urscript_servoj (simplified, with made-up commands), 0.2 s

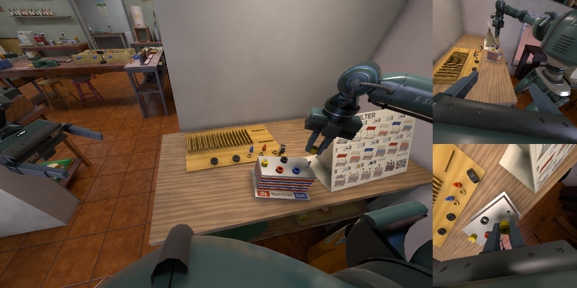R joints 129 82 -121 117 -82 94 73, 362 -384 192, 0 1 -100, -64 -77 0, 20. L joints 61 67 -56 89 -28 89 -84, 416 246 259, -23 -93 -29, -97 25 -2, 110. Torso joints 419. Base. Camera 110 -18 503, 73 -16 -67, -21 -98 0
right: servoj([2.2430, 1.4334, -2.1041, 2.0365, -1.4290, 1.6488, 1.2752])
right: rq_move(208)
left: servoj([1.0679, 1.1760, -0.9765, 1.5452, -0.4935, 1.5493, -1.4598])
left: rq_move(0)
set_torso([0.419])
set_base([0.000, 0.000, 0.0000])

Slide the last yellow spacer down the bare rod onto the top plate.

right: servoj([2.2401, 1.4738, -2.1023, 2.0461, -1.4514, 1.6593, 1.2443])
right: rq_move(221)
set_base([0.000, 0.000, -0.0001])
